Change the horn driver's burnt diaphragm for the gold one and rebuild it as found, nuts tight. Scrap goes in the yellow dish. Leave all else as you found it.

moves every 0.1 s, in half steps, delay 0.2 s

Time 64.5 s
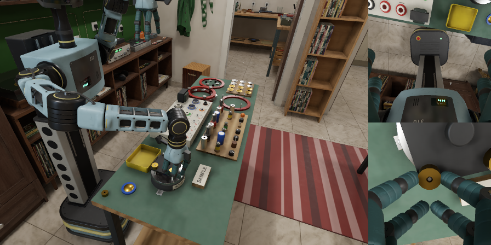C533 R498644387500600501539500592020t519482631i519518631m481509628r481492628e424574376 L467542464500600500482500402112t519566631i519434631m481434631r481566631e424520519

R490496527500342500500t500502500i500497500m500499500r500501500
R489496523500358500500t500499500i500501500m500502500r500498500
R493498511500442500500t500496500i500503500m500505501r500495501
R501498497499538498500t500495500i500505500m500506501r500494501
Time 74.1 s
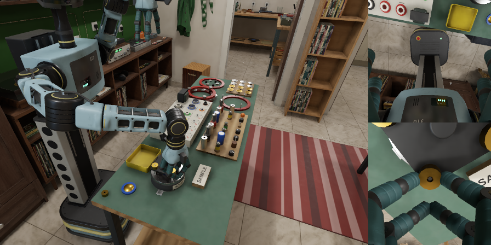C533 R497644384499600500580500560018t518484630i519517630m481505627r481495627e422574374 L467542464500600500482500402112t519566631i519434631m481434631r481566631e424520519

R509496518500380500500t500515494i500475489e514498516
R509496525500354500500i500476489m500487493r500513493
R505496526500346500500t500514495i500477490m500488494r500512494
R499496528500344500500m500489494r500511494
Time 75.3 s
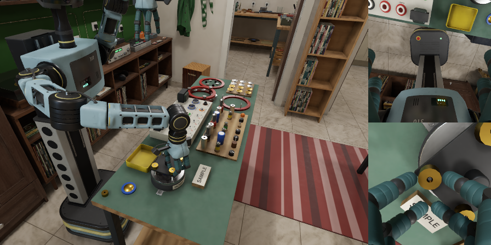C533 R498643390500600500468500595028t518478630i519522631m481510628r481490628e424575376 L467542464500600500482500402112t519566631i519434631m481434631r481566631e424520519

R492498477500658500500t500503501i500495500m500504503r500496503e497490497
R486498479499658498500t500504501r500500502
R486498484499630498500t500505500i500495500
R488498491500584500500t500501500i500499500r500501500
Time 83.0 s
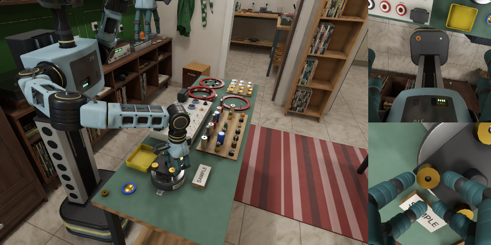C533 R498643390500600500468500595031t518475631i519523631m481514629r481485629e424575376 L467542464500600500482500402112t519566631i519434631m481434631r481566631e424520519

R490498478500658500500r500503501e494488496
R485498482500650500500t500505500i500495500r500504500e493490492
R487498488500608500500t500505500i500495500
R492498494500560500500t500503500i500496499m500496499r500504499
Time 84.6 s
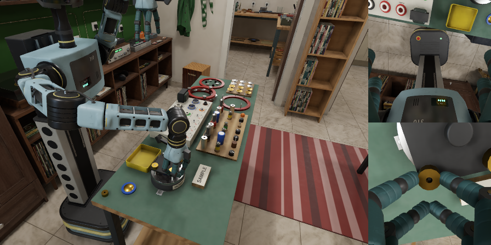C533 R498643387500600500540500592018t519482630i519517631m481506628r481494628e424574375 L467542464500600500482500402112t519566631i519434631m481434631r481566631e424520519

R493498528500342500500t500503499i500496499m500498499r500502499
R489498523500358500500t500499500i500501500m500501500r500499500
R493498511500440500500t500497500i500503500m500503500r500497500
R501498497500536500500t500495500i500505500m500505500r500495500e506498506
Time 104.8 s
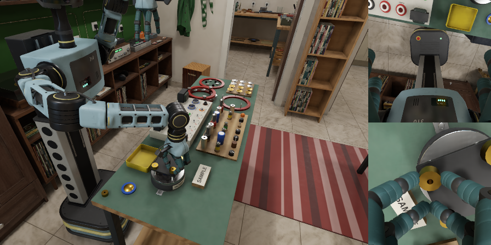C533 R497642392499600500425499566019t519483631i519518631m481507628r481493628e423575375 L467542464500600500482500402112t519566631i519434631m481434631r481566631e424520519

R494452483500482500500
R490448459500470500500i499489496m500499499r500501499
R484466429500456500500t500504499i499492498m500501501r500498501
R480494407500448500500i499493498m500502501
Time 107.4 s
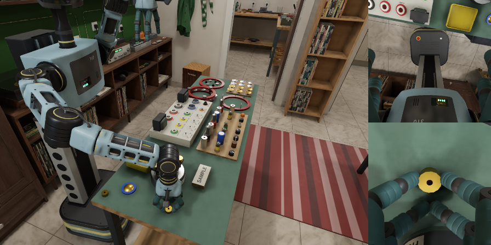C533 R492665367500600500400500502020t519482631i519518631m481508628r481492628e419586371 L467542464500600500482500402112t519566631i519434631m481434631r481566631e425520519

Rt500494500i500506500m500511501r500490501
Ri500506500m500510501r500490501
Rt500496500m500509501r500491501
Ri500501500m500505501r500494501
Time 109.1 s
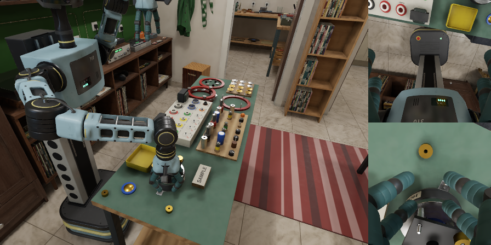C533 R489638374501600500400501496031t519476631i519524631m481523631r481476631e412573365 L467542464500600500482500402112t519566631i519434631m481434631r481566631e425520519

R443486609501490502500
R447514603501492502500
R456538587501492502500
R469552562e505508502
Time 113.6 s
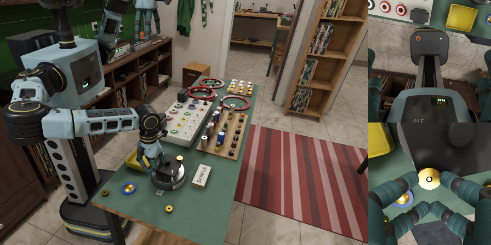C533 R475644390500600501593500462019t519483631i519518631m481507628r481493628e406576361 L467542464500600500482500402112t519566631i519434631m481434631r481566631e425521518

R487498505500580500500t500494500i500505500m500509501r500489501 Le503498501
R478498510500634500500i500505500m500511502r500488502
R476500515500652500500t500498500i500502500m500510503r500489503e490496495
R479498520500656500500m500507502r500493502e495494498
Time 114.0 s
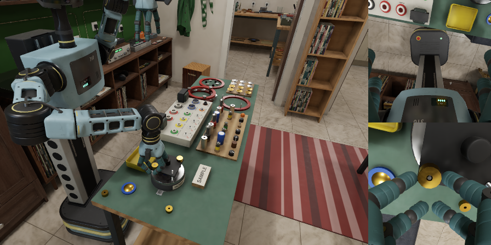C533 R476644390500600500595500468029t519477631i519522631m481513628r481487628e405576361 L467542464500600500482500402112t519566631i519434631m481434631r481566631e425520519

R485498524500658500500t500501500r500495501e500494500
R490498527499658498500m500503501e505496502
R495498527499658498500e508494506
R499498528499658498500
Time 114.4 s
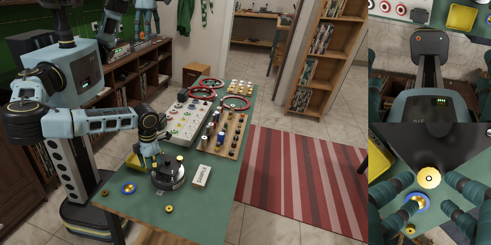C533 R473644393500600500536500407031t519477631i519524631m481521630r481478631e405575361 L467542464500600500482500402112t519566631i519434631m481434631r481566631e425520519

R505498526500658500500
R510498524500658500500
R515500520500658500500t500505500i500495500m500495500r500504500
R519500517499658498500
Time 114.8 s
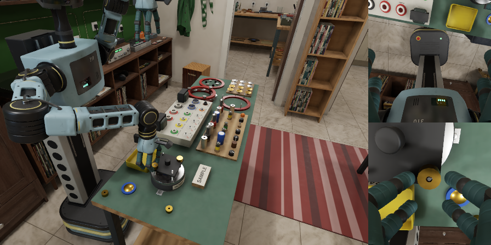C533 R473644397500600500450500413031t519477631i519524631m481523631r481477631e407574362 L467542464500600500482500402112t519566631i519434631m481434631r481566631e425521518

R519498510499632498500t500505500i500495500m500495500e519496512
R511498507499584498500t500504500i500495500m500496500r500504500
Rt500500499r500504501
Rt500509496i500486495m500487495r500512496
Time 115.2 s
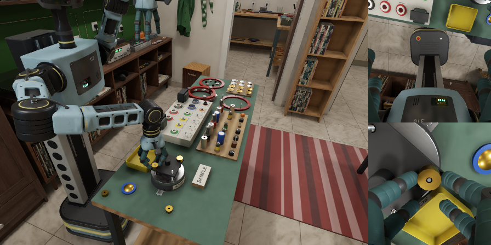C533 R476644399500600500402500478022t519481631i519519631m481518631r481481631e410574364 L467542464500600500482500402112t519566631i519434631m481434631r481566631e425520519

Rt500518492i500475488m500476488r500523489
Rt500522491i500470484m500473485r500526486
R497496503500492500500t500519492i500473486m500484491r500516491
R489496500500450500500i500473487m500487493r500514493
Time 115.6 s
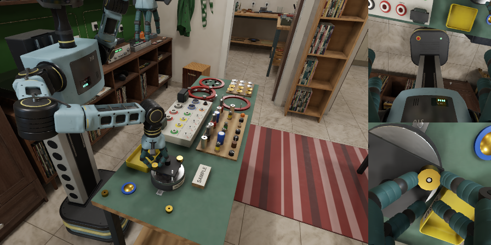C533 R476644399500600500401500488018t518483630i519517631m481505626r481493627e410574364 L467542464500600500482500402112t519566631i519434631m481434631r481566631e425520519

R483496495500402500500t500517493i500475488m500489494r500512494
R478496491500364500500t500516494i500476489m500490495r500511495
R478496486500350500500t500515495i500478490m500491496r500510496
R481496483500344500500r500509496e484498491
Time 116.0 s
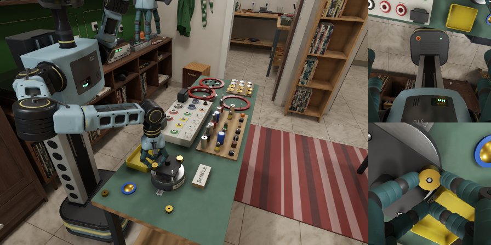C533 R475644399500600500409500458018t519483630i519517631m481505626r481494627e408575363 L467542464500600500482500402112t519566631i519434631m481434631r481566631e425520519

R486496479500344500500t500514495i500480491m500492496r500508496
R492498477500342500500t500513495i500481492m500493497r500506497
R498498475498342501500t500512496i500483493m500495498r500505498
R502496476498342501500t500511496i500484494m500496498r500504498
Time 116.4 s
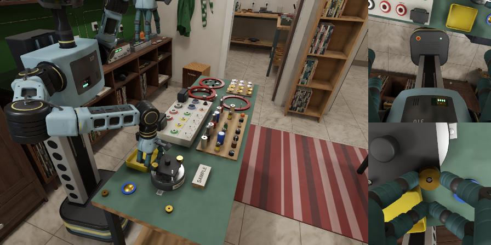C533 R473644396500600500474500403018t519483631i519517631m481505627r481493627e405575361 L467542464500600500482500402112t519566631i519434631m481434631r481566631e425520519

R507496478498342501500i500485494m500497498r500503498
R512498481500342500500t500510497i500486495m500497499r500502499e505500502
R518498485500342500500t500508498i500489496m500498499r500502499e511496507
R519498489500342500500t500503499i500496499m500499500r500501500e516496509
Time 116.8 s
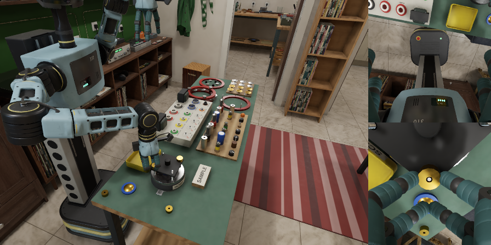C533 R473644392500600500559500419018t519483631i519517631m481506627r481493627e405576361 L467542464500600500482500402112t519566631i519434631m481434631r481566631e425520519

R520498495500358500500t500499500i500501500m500501500r500499500
R508498497500442500500t500497500i500503500m500503500r500497500
R493498505499538498500t500495500i500505500m500505500r500495500
R480498509499614498500t499494500i500505500m500511502r500490502
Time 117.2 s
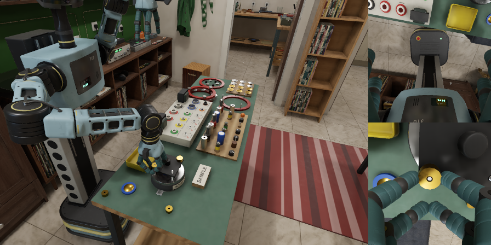C533 R476644390500600500600500490021t519482631i519519631m481507627r481492628e407575362 L467542464500600500482500402112t519566631i519434631m481434631r481566631e425520518

R477498512499646498500t499497500i500503500m500512503r500489503
R478498516500654500500m500511503r500491503e492494496
R482498521500656500500r500494502
R488498525500658500500m500504501
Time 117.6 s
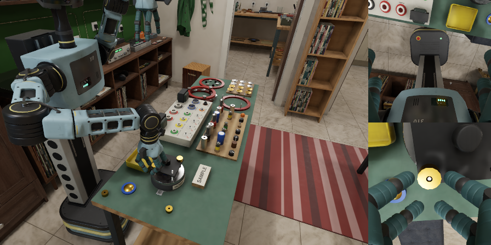C533 R474644391500600500579500439031t519476631i519523631m481517629r481482630e404576360 L467542464500600500482500402112t519566631i519434631m481434631r481566631e425520519

R491498529500658500500r500498500
R497498529500658500500
R503498527500658500500m500501500r500499500e516496509
R509500525500658500500e519496510
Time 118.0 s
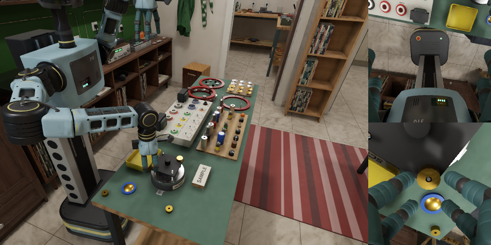C533 R472643394500600500503500400031t518476631i519523631m481522631r481478631e405575361 L467542464500600500482500402112t519566631i519434631m481434631r481566631e425520519

R514500521499658498500t500505500i500495500m500496500r500505500e522492514
R517500519499658498500
R518498515499650498500t500505500i500495500r500505500
R514498510500608500500t500505500i500495500m500496500r500504500
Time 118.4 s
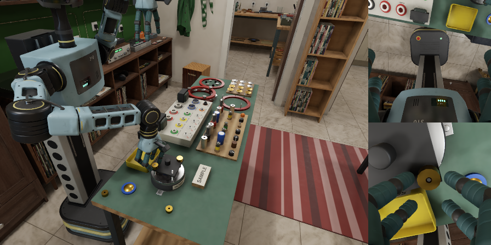C533 R474644398500600500424500435026t518479631i519521631m481521631r481479631e408574363 L467542464500600500482500402112t519566631i519434631m481434631r481566631e425520519

R506498504500560500500t500508498i500488496m500489497r500511497
Rt500517492i500473487m500476489r500524488
Rt500522488i500465480m500471483r500530482
Rt500518491i500471485m500483490r500517490
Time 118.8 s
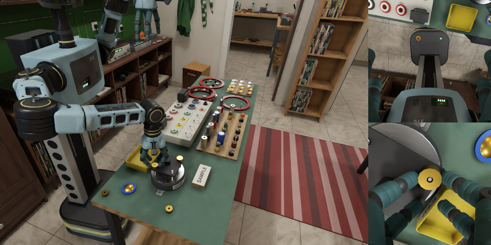C533 R476644399500600500401500487020t518482631i519519631m481513629r481488630e410574364 L467542464500600500482500402112t519566631i519434631m481434631r481566631e425520519

Rt500516493i500475488m500489494r500511494
R494496502500474500500t500515494
R487496498500426500500t500516494i500474488m500488494r500512494
R481496494500380500500t500517493i500474487r500512493
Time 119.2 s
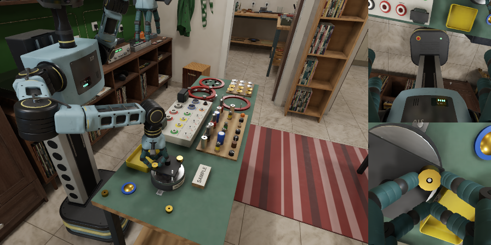C533 R476644399500600500401500488019t518483630i519517631m481506626r481495626e410574364 L467542464500600500482500402112t519566631i519434631m481434631r481566631e425520519

R479496488500354500500e478498486
R480496484500346500500e481494490
R483496481500344500500
R488496479500342500500
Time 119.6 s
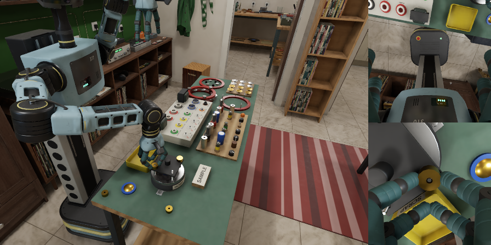C533 R474644398500600500427500431019t518482630i519517631m481506626r481495626e407574362 L467542464500600500482500402112t519566631i519434631m481434631r481566631e425520519

R494496477500342500500t500516494i500475488m500489494r500511494
R500496477500342500500
R507496476500342500500
R512496479499342498500e503500501
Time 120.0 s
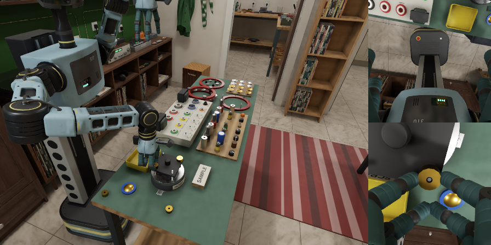C533 R472644394500600500507500400019t518482630i519517631m481506626r481495626e405575361 L467542464500600500482500402112t519566631i519434631m481434631r481566631e425520518

R516496484499342498500e508500504
R519496487499342498500t500508497i500487495m500494497r500506497e513494508
R521496493500344500500t500500499i500501500m500499500r500499500
R514496497500396500500t500498500i500502500m500502500r500498500
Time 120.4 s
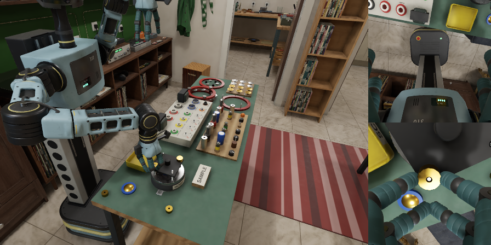C533 R474644391500600500582500443019t518482630i519517631m481506626r481495626e405575361 L467542464500600500482500402112t519566631i519434631m481434631r481566631e425520519

R498498501500490500500t500496500i500504500m500504500r500496500
R485498505500580500500m500504500
R478498510500634500500t500498500
R477498514500652500500m500508502r500491502
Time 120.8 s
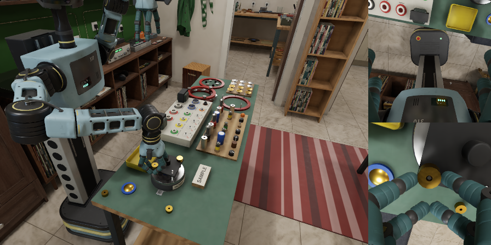C533 R476643390500600500599500486026t518479630i519521631m481509627r481492627e406575361 L467542464500600500482500402112t519566631i519434631m481434631r481566631e425520518

R479498520500656500500i500501500m500510503r500489503e495496498
R483500525500658500500m500510503r500490503e500494500
R490498527500658500500t500499500m500507502r500493502
R495498527500658500500t500499501r500496502
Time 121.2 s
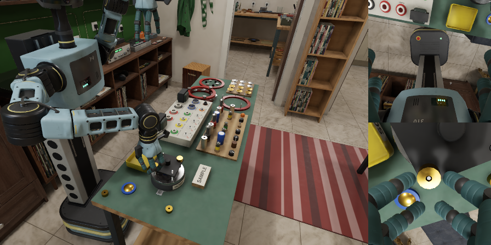C533 R473643392500600500556500417028t518478630i519522631m481517629r481483629e404575360 L467542464500600500482500402112t519566631i519434631m481434631r481566631e425520519

R501498527500658500500m500503501r500497501
R505500526500658500500
R510500524500658500500e522494514
R515498520500658500500t500505500i500495500m500496500r500504500
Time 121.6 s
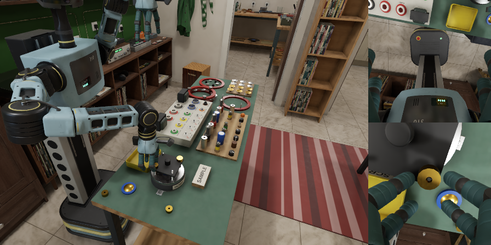C533 R473643396500600500470500405030t518477631i519523631m481522631r481478631e406575361 L467542464500600500482500402112t519566631i519434631m481434631r481566631e425520519

R519498517500658500500
R517498511500630500500t500506500i500495500m500496500
R511498507500584500500t500504500i500500501m500496500r500504500
Rt500506498i500492497m500493498r500507498
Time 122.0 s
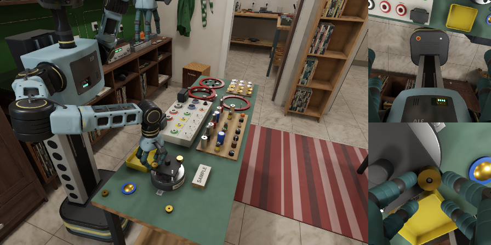C533 R475644399500600500407500463023t518481631i519520631m481520631r481480631e409574363 L467542464500600500482500402112t519566631i519434631m481434631r481566631e425520518

R499498503t500516493i500474488m500477490r500523490
Rt500524487i500463477m500467480r500533480
Rt501520490i500468483m500477487r500523487
R496496501497492499500t501515493i500475488m500490494r500511494
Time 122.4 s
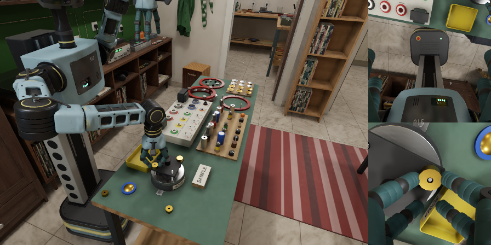C533 R477644399500600500401500488017t518484631i519517631m481506627r481494626e410574364 L467542464500600500482500402112t519566631i519434631m481434631r481566631e425520518

R489496500497450499500t500514494i500477490m500492496r500508496
R482496496500402500500t500513494i500478490
R478496491500364500500t500513495m500492497r500507497e481498488
R478496486500348500500i500479491
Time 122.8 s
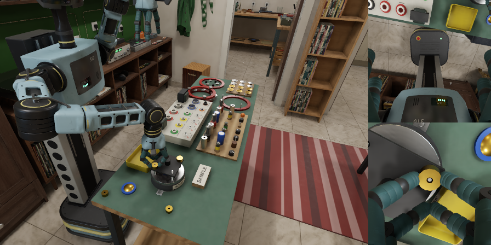C533 R476644399500600500403500475017t519484630i519517630m481506626r481494626e409575363 L467542464500600500482500402112t519566631i519434631m481434631r481566631e425520518

R481496483500344500500t500514494i500479490m500492496r500508496
R486496479500344500500
R492496477500342500500t500514495i500479491r500508496
R498496475499342498500
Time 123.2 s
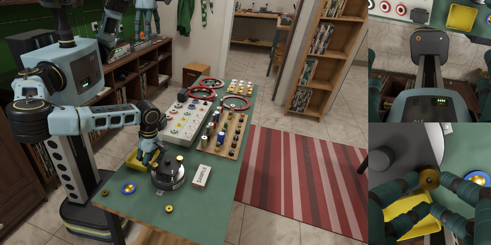C533 R473644397500600500454500411017t519483630i519517630m481506627r481494626e406575361 L467542464500600500482500402112t519566631i519434631m481434631r481566631e424519519

R502496476499342498500e495500498
R507496478499342498500e503498501
R513496483498344501500t500513495i500481492m500494497r500507497e508494506
R518496485498342501500t500510496i500485494m500495497r500505497
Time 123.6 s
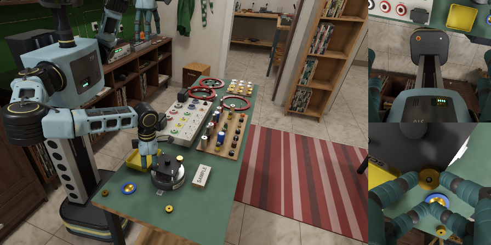C533 R473644393500600501540500408017t519483631i519516630m481506627r481494626e404575360 L467542464500600500482500402112t519566631i519434631m481434631r481566631e425520519

R520496491500342500500t500503499i500495498m500498499r500502499
R520496495500358500500t500499500i500501500m500501500r500499500
R506498500500442500500t500497500i500503500m500503500r500497500
R492498503499536498500t500495500i500504500m500505500r500495500
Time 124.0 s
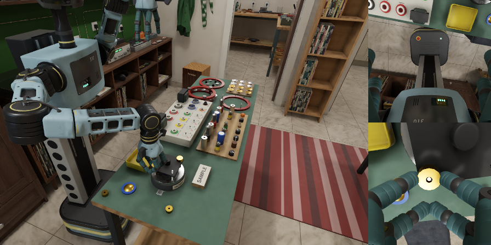C533 R476644390500600500596500473019t519482631i519517631m481506627r481493627e406575361 L467542464500600500482500402112t519566631i519434631m481434631r481566631e425520518

R479498507499612498500e489498493
R477498512499646498500t500499500m500507502r500493502e490492495
R478498516500656500500t499500500m500509503r500492503
R482498521500658500500t499500500i500501500m500509503r500491503
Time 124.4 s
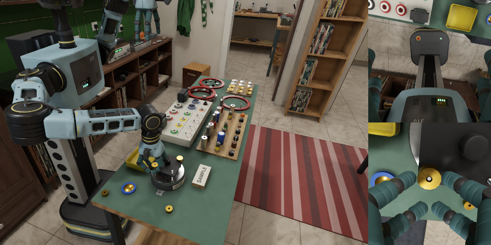C533 R475643390500600500591500458028t519477631i519521631m481511627r481489627e405575361 L467542464500600500482500402112t519566631i519434631m481434631r481566631e425520519

R487498524500658500500m500507502r500493502
R492498526500658500500m500505502r500495502
R497498529500658500500i500501500e513494508
R502498529500658500500m500502501r500498501
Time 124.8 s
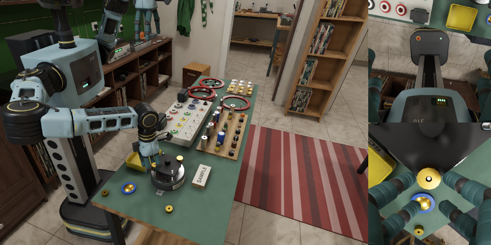C533 R472643393500600500525500403028t518478631i519522631m481520630r481480630e405575361 L467542464500600500482500402112t519566631i519434631m481434631r481566631e425521518

R507498527499658498500
R512498523499658498500t500504500i500496500m500495500r500505500
R517500519499658498500
R519498512500650500500t500504500i500496500m500495500r500505500
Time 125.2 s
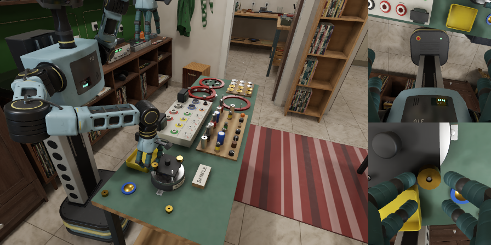C533 R473643397500600500440500420029t518478631i519523631m481522631r481478631e407574362 L467542464500600500482500402112t519566631i519434631m481434631r481566631e425521518

R515498507500608500500t500504500i500496500m500496500r500504500e517494511
R508498504500560500500t500504499i500494498m500493498r500507498
Rt500514494i500477490m500478490r500522490
Rt500523488i500465480m500467480r500532480
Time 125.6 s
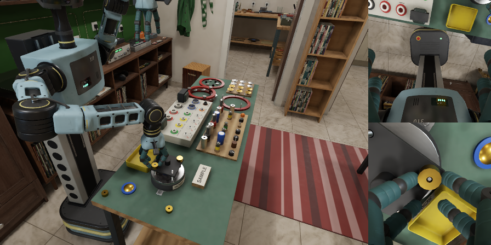C533 R476643399500600500401499483022t518482631i519519631m481516631r481484631e410574364 L467542464500600500482500402112t519566631i519434631m481434631r481566631e425520519

Rt500521489i500468482m500475484r500525484
Rt501520491i500470484m500481489r500519489
R492496503500474500500t501517493i500472486m500484491r500516491
R485496499500426500500i500473487
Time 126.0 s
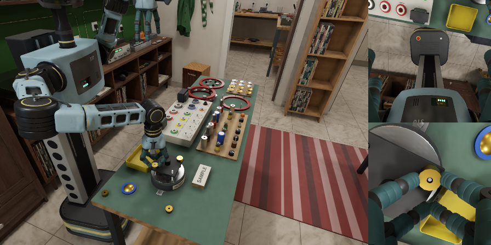C533 R477644399499600500401499488017t518484630i519517630m481505627r481495626e410574364 L467542464500600500482500402112t519566631i519434631m481434631r481566631e425520519

R479496495500380500500m500485492r500515492
R477496489500354500500t500516493i500474488
R480498484499346498500t499516494i500475489m500486493r500514493
R485498480500344500500e481498490
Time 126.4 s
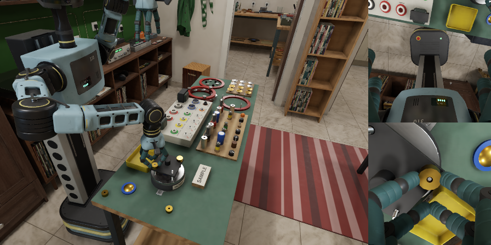C533 R475644399499600500414500449017t519483630i519517630m481505627r481495627e408574362 L467542464500600500482500402112t519566631i519434631m481434631r481566631e425520519

R490496476500342500500t499515494i500476489m500487493r500513493
R494498477500342500500t500515494i500478490m500488493r500512493
R500498477500342500500t500514495i500479491m500489495r500511495
R505498477500342500500i500480491m500490495r500510495
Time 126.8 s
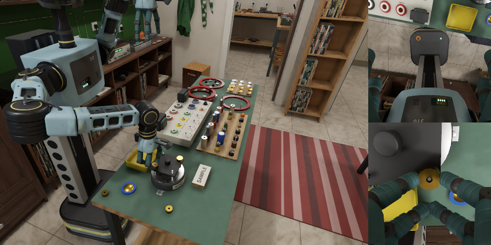C533 R472643395500600500485500401018t518483630i519517630m481505627r481494627e405575361 L467542464500600500482500402112t519566631i519434631m481434631r481566631e425520519

R510498480500342500500t500513495i500480492
R516498484500342500500i500481492m500491495r500509495e508496506
R519498487500342500500t500507498i500490497m500495498r500505498
R521498493499342498500t499500500i500499500m500499500r500501500
